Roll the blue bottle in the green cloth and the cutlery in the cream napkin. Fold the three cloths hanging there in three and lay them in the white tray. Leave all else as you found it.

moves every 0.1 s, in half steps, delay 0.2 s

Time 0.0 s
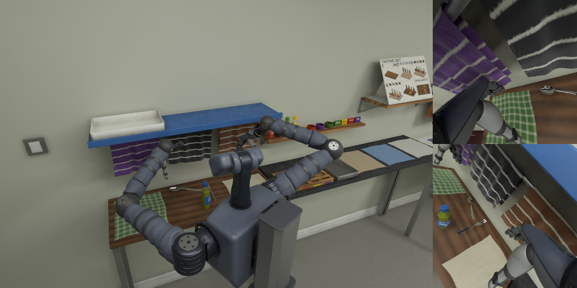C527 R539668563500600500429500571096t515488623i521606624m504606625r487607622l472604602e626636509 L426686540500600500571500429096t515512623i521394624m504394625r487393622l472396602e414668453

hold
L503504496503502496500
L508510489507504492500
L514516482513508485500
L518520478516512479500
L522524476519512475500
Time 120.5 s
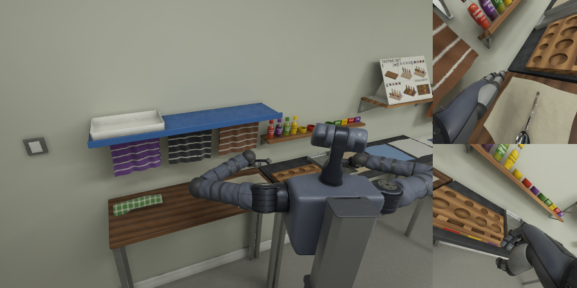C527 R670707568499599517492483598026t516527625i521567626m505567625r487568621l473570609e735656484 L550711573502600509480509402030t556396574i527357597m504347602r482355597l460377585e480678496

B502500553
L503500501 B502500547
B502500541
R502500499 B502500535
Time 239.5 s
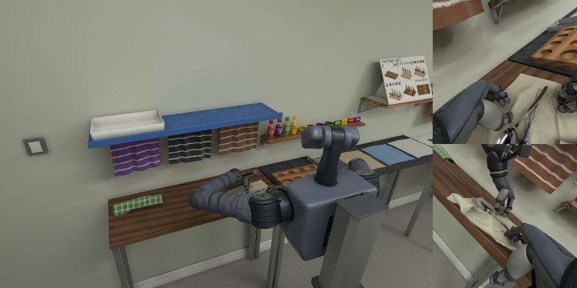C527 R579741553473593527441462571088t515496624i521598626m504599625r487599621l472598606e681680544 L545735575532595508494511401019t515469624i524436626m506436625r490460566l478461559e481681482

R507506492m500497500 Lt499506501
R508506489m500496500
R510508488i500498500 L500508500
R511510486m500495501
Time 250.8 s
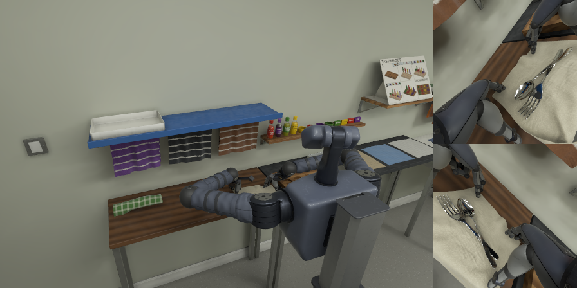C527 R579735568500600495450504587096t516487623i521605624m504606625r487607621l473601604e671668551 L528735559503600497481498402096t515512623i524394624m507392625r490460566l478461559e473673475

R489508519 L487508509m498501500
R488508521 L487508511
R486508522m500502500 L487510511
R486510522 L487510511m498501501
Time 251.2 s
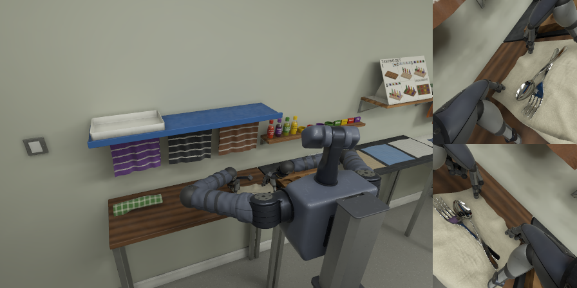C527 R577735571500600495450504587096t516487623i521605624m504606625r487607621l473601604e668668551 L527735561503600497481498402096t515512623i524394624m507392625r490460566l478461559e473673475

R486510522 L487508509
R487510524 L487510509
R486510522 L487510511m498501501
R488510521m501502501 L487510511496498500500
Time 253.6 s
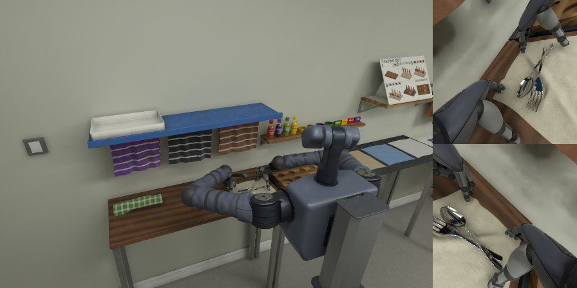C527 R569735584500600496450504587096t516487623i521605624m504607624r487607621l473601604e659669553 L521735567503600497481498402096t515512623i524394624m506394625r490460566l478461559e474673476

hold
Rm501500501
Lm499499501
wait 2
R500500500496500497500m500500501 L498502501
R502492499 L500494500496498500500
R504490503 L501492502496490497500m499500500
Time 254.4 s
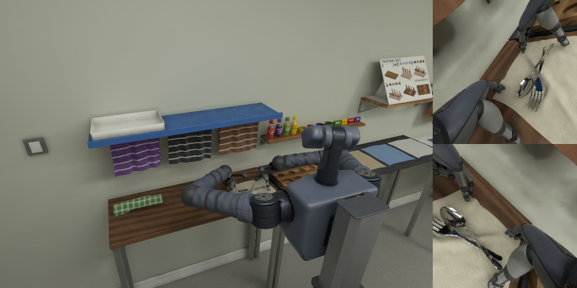C527 R569735584500600496450504587096t516487623i521605624m504607625r487607621l473601604e659669553 L521735566503600497482498402096t515512623i524394624m506393626r490460566l478461559e474673476

R507492505499498503500 L503490501500480496500
R511496508500496504500m500500499 L507492501502474495500m501501499
R515498513500496504500 L508496503500472496500
R518500518499496503500 L508500507500472496500
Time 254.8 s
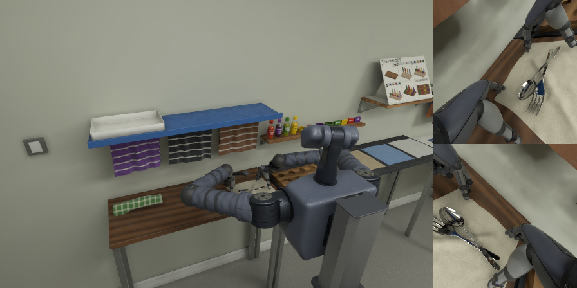C527 R570733585500600495449505586096t516487623i521605624m504607626r487607621l473601604e661668553 L521734567506600497492497400096t515512623i524394624m505393626r490460566l478461559e474673476

R518500518499496503500 L508502507502472495500
R516500514499496503500 L506500504502472495500
R514500511500496504500 L505500502502472495500
R510506506 L505506502502478495500
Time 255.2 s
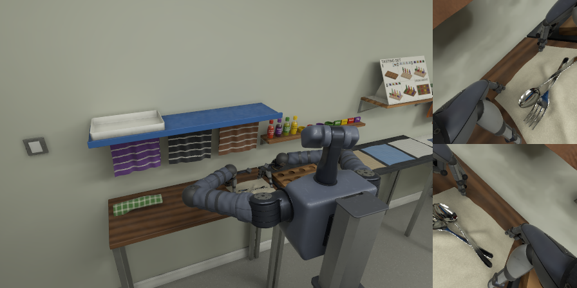C527 R573733589498600494447504585096t516487623i521605624m504607625r487607621l473601604e665668552 L523734568510599499513498401096t515512623i524394624m506394625r490460566l478461559e475675477

R504514503 L503514501501486497500
R501514502 L500514500
R500512500 L497510499
L499508498
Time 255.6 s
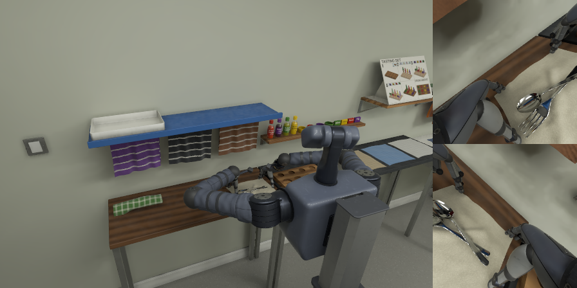C527 R575735590496600494445503584096t516487623i521605624m504607625r487607621l473601604e667669551 L524735568513599502527498404096t515512623i524394624m506394625r490460566l478461559e477677478

L500508500497500499500
Lm499500501
Rm500499501
hold
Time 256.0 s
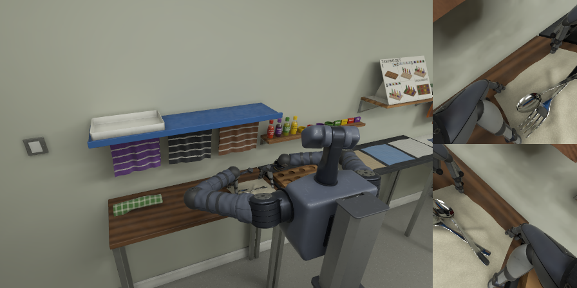C527 R575735590496600495445502584096t516487623i521605624m504607625r487607621l473601604e667670551 L524735568513599503527499404096t515512623i524394624m507393625r490460566l478461559e477678478

R500508500 Lm500500501
hold
L499508498
R501510497 L498508496
R503510492 L501508493
R505508488m500499501 L504508489
R506508486 L505508487m499503501
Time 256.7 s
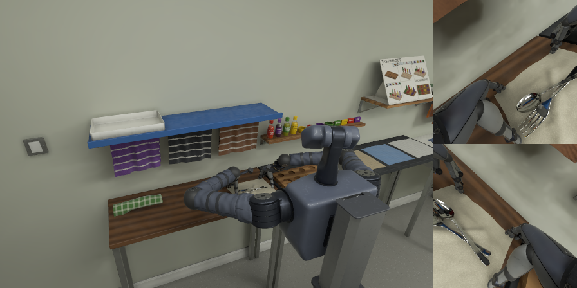C527 R575735590495600495446501584096t516487623i521605624m504607625r487607621l473601604e667670551 L524735568513599503528499404096t515512623i524394624m507393625r490460566l478461559e477678478

R507508483m500495502 L505508484m499505501
R508508480 L506508481m499506501
R508506480m500493502 L508508480m499507501
R507508483 L507508483
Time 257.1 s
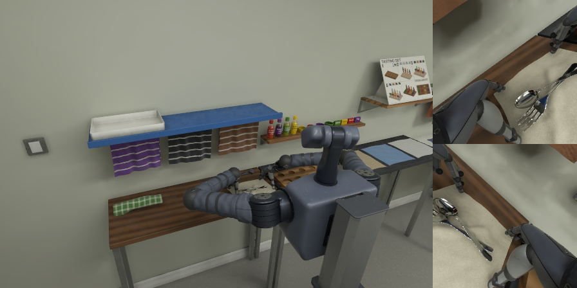C527 R576735587495600496445501584096t515487623i521605624m504610625r487607621l473601604e669670551 L525735566513599503528500404096t515512623i524394624m507390625r490460566l478461559e476678477

R506508486m500493501 L505510484m499507501
R505510488m500492501 L503510487
R503510492 L502508490m500507501
hold
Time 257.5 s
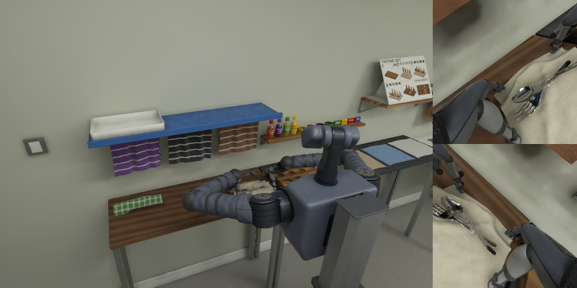C527 R577735584495600496445501584096t516487623i521605624m504609625r487607621l472601604e671670550 L526735563513599503528500404096t515512623i524394624m506392625r490460566l478461559e475679475

Rm500494501 Lm500506502
hold
Lm499506502
hold
R502510499 L500510500
R501510502 L499510503
R497510508 L496510506
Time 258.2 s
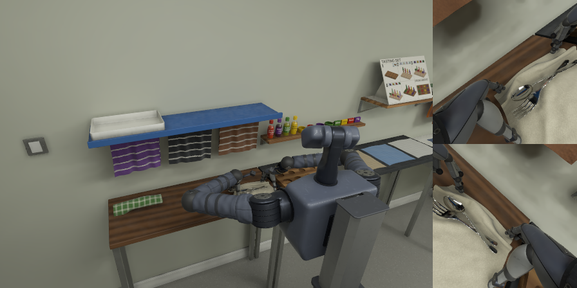C527 R577735583495600496445501584096t516487623i521605624m504606625r487607621l472601604e671670550 L526735562513599503528500404096t515512623i524394624m506394625r490460566l478461559e475679475

R495510513 L495510512
R495512516m500498501 L494512514m500502501
R495512518m500501501 L493512517m500499500
R494512519m499504501 L494512519m500495500
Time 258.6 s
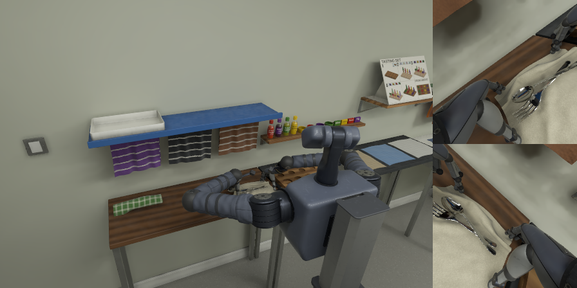C527 R577735585495600496445501584096t516487623i521605624m504601625r487607621l472601604e670670550 L526735563513599503527500404096t515512623i524394624m506399626r490460566l478461559e475679475

R491512518m499505501 L495512521m499493500
R488512512m499506500 L497512517m499493500
R488512508m499506500 L501512515m499493500
R488512504m500506500 L505510511m500493500
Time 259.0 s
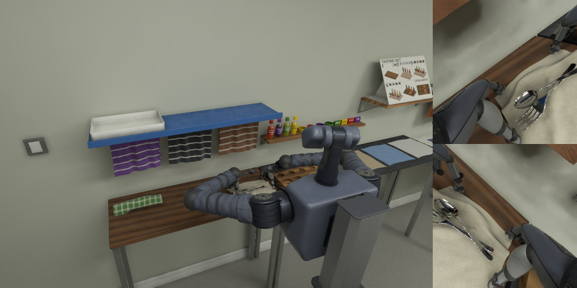C527 R575735588495600496445501584096t516487623i521605624m504601626r487607621l472602604e668671551 L525735567513599503527500404096t515512623i524394624m506399626r490460566l478461559e476679477

R488510499 L508510507m500494500
R489510496m501503500 L510510506
R488508495 L511508504
R490508494m501500500 L512508501m501501500
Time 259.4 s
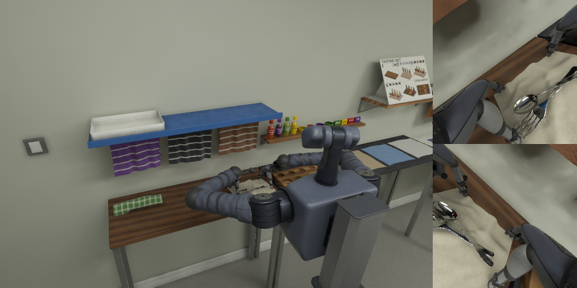C527 R573735589495600496446501584096t516487623i521605624m503607626r487607621l472602604e666671551 L526735569513599503528500404096t515512623i524394624m506393625r490460566l478461559e478679479

R492508493m501498500 L512508501
R495508494 L509508500m501504500
R496506496m501496501 L506508499
R498506496m501495501 Lm501505501
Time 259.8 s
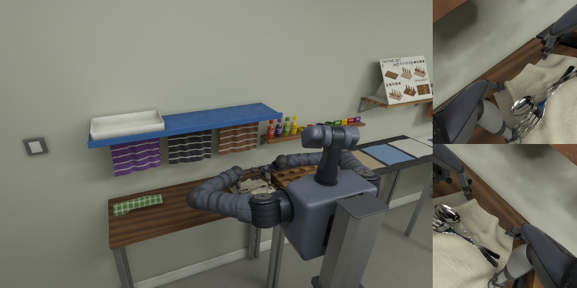C527 R571735588496600495446501584096t515487623i521605624m503610625r487607621l472602604e664671552 L528735569513599503528499404096t515512623i524394624m506389625r490460566l478461559e479680481

L504506498m501506502
Rm501494501
Lm500507502
Rm501494502
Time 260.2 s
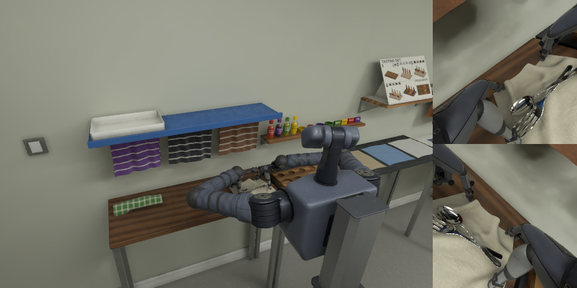C527 R570735587496600495446502584096t515487623i521605624m504609624r487607621l472602604e664671552 L529735570513599503528499404096t515512623i524394624m507390624r490460566l478461559e479680481

Lm500507501
R501502497 L499504498
R502494499m500494502 L496494497m499506501
R503484501494500501500 L492482497496500497500m499505501
R500472504491502504500m500498500 L492472502496500493500m499501501
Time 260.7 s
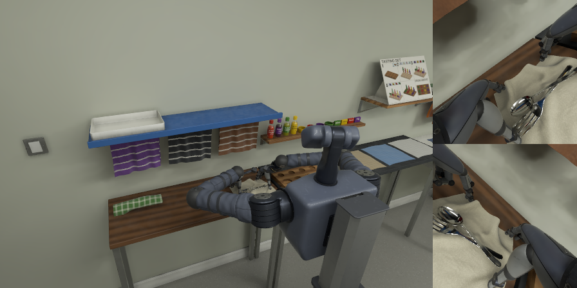C527 R570735587496600495446502584096t515487623i521605624m505607625r487607621l472602604e664671552 L529735569513599503528499404096t515512623i524394624m507394625r490460566l478461559e479680481

R496466506488506508500m500503499 L493466504496498488500m500497500
R491468509486508512500m499504499 L491466509497496486500m500496499
R487474511487508511500 L490472512498496487500
R488484508490506507500 L492482511497498490500
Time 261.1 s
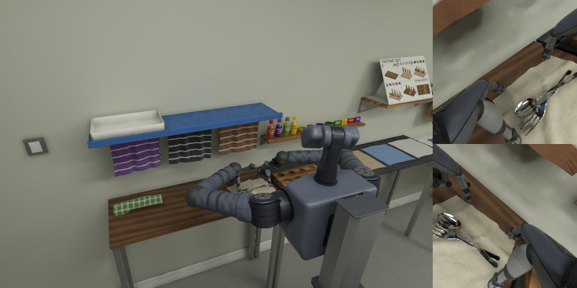C527 R570730588492599489447505585096t515487623i521605624m505603626r487607621l472602603e665669552 L528730570518598501528496404096t515512623i524394624m506397626r490460566l478461559e478677480

R494490505 L496490506m500499500
R498496501498502501500
hold
R500500500
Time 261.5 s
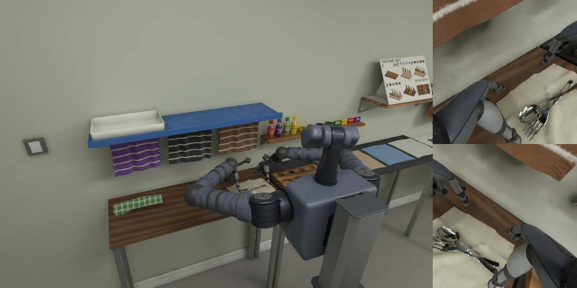C527 R568726589486598483450508586096t515487623i521605624m504606626r487607621l472602603e664669552 L526726572525597499530492405096t515512623i524394624m506394625r490460566l478461559e477676480

hold
L500500500i499500500m500501500
Li497500500m499512501
Li495500500m498543488
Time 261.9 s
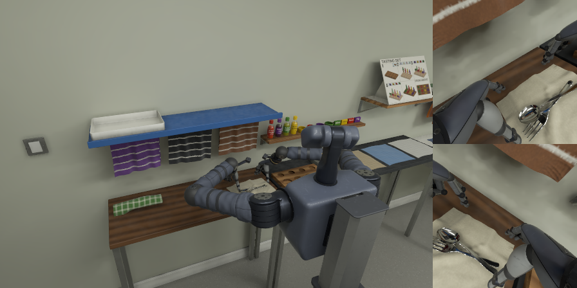C527 R568726589486597482451509587096t515487623i521605624m504606626r487607621l472602603e664669552 L526725572525597499529492405096t515512623i524394624m506394625r490460566l478461559e477676480

Li493500500m499558464
Li494500500m501544455
Lm501520465
Lm501505485
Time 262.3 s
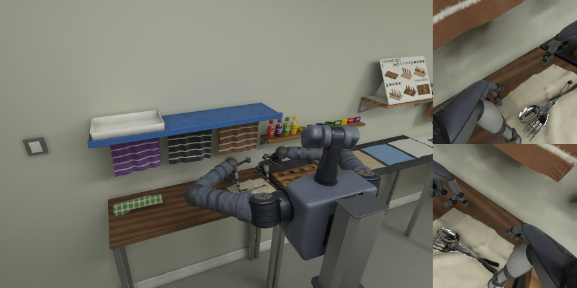C527 R568726589486597482451509587096t515487623i521605624m504606626r487607621l472602603e664669552 L526725572525597499529492405077t515512623i518395624m505446603r490460566l478461559e477676480

Lm501502493
Lm500501495
hold
Ri499501500m500490500r500495501
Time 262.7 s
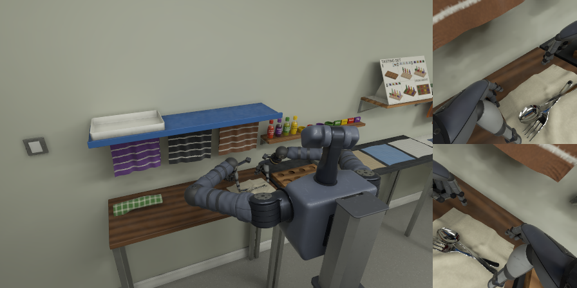C527 R568726589486597482451509587096t515487623i521605624m504606626r487607621l472602603e664669552 L526725572525597499529492405072t515512623i515394624m506456577r490460566l478461559e477676480

Ri497501499m500463491r500470499l501487505
Ri495500499m502444468r502440477l505456501
Ri495500499m503452453r503441451l507439476
Rm503476459r500466449l504453453
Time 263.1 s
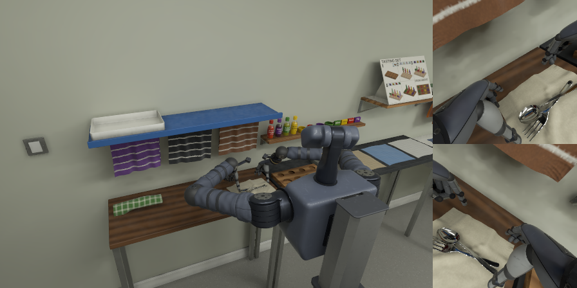C527 R568726589486597482451509587090t515487623i519605624m503580622r488587622l473594607e664669552 L526725572525597499529492405072t515512623i515394624m506457574r490460566l478461559e477676480

Rr500491471l501483458
Rr501500489l500499479
Rr501501496l500501493
Rl501500496
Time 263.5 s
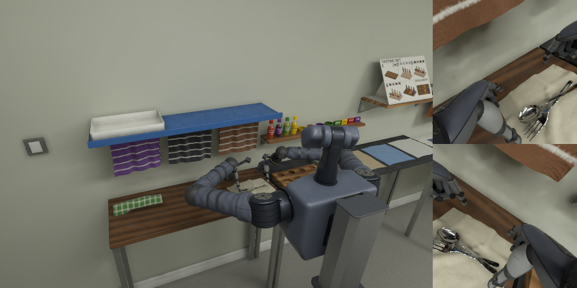C527 R568726589486597482451509587072t516487623i515605623m506544575r489539570l478539565e664669552 L526725572525597499529492405072t515512623i515394624m506457574r490460566l478461559e477676480

Rl501500498
hold
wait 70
R493500504498500501500t500503501i500498501 L494500496500504500500
R484498508495502503500t500504501i500494502 L488500493501510502500
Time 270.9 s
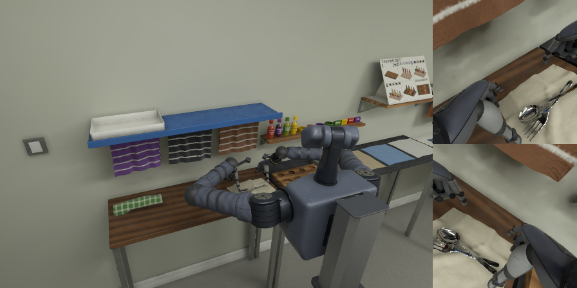C527 R568726589486597482451509587072t516487623i515605623m506544575r491540566l479539560e664669552 L526725572525597499529492405072t515512623i515394624m506457574r490460566l478461559e477676480

R474498511493504504500t500504501i500494502 L481502489500514504500
R469496513490506503500t499507501i500491501 L478504486501518506500
R469498513490506503500t499506500 L478504486502520508500
R468498511490506503500t500509500i500495500 L480506487502520508500
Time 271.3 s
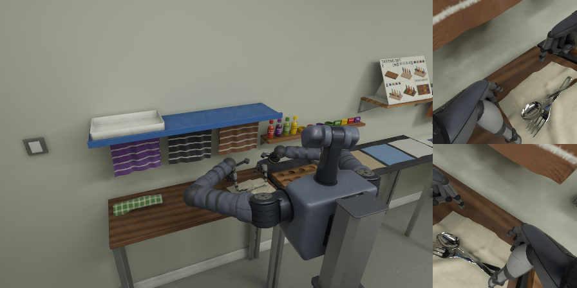C527 R564725591484597479452511587066t516491624i515601625m506544575r491540566l479539560e660669553 L524726570523597498523492403072t515512623i515394624m506457574r490460566l478461559e476675478

R468498507490506503500t500504500i500495500 L483506488501518506500
R468498507491506504500t500508500i500494500 L484508490501518506500
R467500505491506504500i500495500e462500501 L487508491502520508500
R467500505490506503500t500509500i500492500e462498499 L490510494502520508500
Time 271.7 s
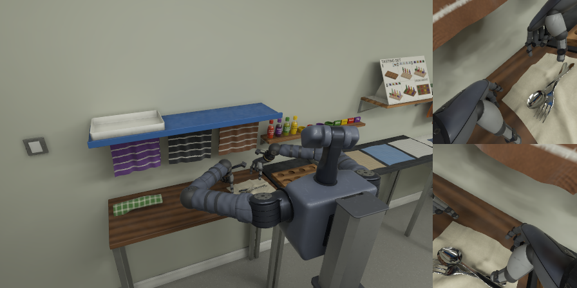C527 R557725593481594472456517588053t515500624i515593625m506544575r491540566l479539560e652670553 L519727568517598496509495401072t515512623i515394624m506457574r490460566l478461559e473675474

R468498502492504502500t500510500i500495500e462500499 L493510495501520506500
R469500500491504504500i500492500e465502497 L494510496501518506500e496492500
R468500498491506504500t500509500 L496510497501516506500e498494501
R467504496490508503500i500492500 L499512498500512504500
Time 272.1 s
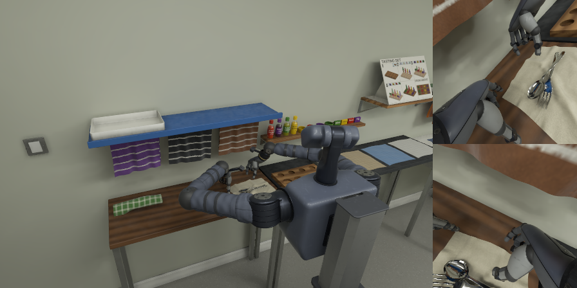C527 R550725594478592467459522588040t515509624i515584625m506544575r491540566l479539560e644670553 L517729566511599495494496400072t515512623i515394624m506457574r490460566l478461559e472674473

R466512494490508503500t500502500i500495500 L500514500501506502500
R465520493491506504500t500502500i500495500 L500516500
R469524491493506504500t500503500i500495500 L500518500
R472524489496504502500t500504500 L502518499
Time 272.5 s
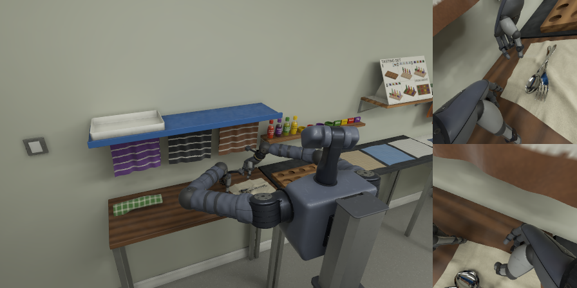C527 R542726593473588461463528588028t515517624i515576625m506544575r491540566l479539560e636671552 L516732566507600495485496401072t515512623i515394624m506457574r490460566l478461559e472674473

R480520492498502501500t500504500 L502514499
R488514495t500507499i500493499m500500499r500500499l500500499 L500508500
R495506498t500502500i500499500m499500500 L500504500
Ri500501500
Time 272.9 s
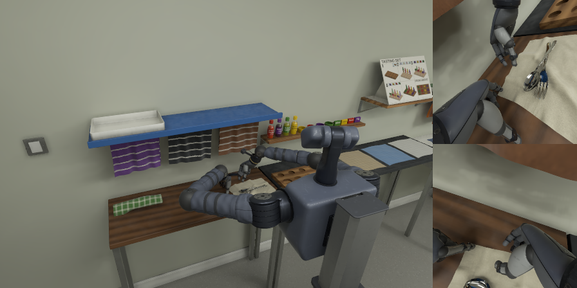C527 R536731591471586458465531588022t515521624i515572625m506544574r491540566l479539560e630674550 L516735566507600495485496401072t515512623i515394624m506457574r490460566l478461559e473676473

hold
Rr500500501
Rm501500500
Li500501500
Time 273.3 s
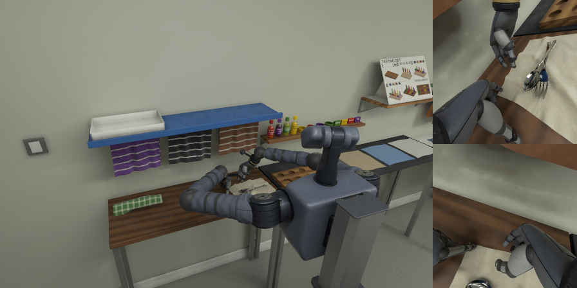C527 R535732591471586458465531588020t515523624i516571625m506544574r491540566l479539559e629675550 L516736566507600495486496401072t515512623i515394623m506457574r490460566l478461559e473676473

R500498500
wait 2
L500500500
Li500502501
Li500504501
L500502500i501505502
L500504500i501506502
Li501506502
L501508497i500506502
Li500506502
L502508499i500507502
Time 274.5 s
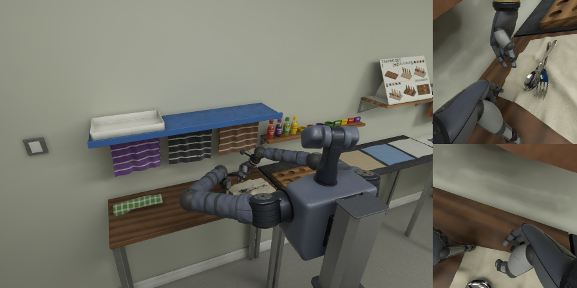C527 R535731591471586458465531588020t515523624i515571625m507544574r491540566l479539559e629675550 L516736566507600496486497401070t515512623i516397624m506457574r490460566l478461559e473676473

R500500500
L506510499i501506501
L508510498i501505501
L511508499i501504501
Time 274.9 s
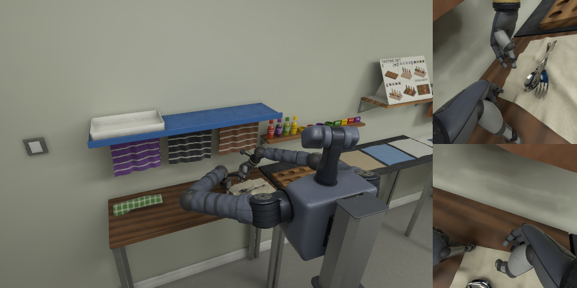C527 R536731591471586458465531588020t515523624i515571625m507544574r491540566l479539559e629675550 L516736566507600497486498401069t515512623i515399625m506457574r490460566l478461559e473677473

L512508501496502500500
L514508502
L514508502i502503501
L513508503
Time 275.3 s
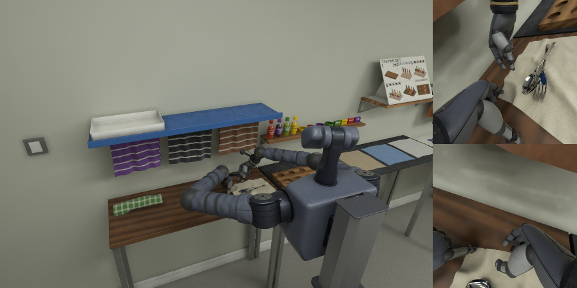C527 R535731591471586458465531588020t515523624i515571625m507544574r491540566l479539559e629675550 L518736567507600496485498401068t515512623i515402626m506457574r490460566l478461559e473677474

L512508501i502502500
L512508501i502501500
L513508500
L512508501
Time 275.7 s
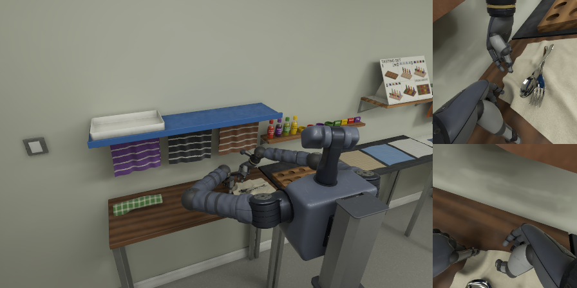C527 R535731591471586458465531588020t515523624i515571625m507544574r491540566l479539559e629675550 L520736567507600496485497401067t515512623i515403626m506457574r490460566l478461559e474677475

L509508500
L504508500i501502501
L504508500
Li500503501
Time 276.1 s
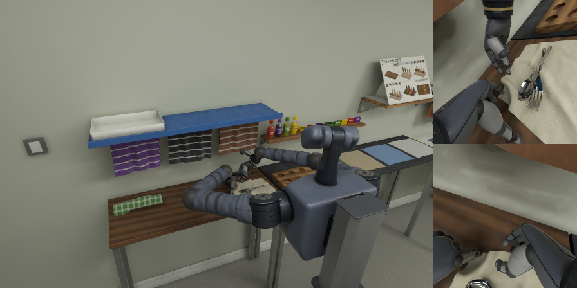C527 R536731591471586458465531588020t515523624i515571625m507544574r491540566l479539559e629675550 L522736568507600496485497401068t515512623i516403625m506457574r490460566l478461559e475677476

hold
hold
hold
Li501501500
hold
L501508497
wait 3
Li501502501
hold
Li501503501
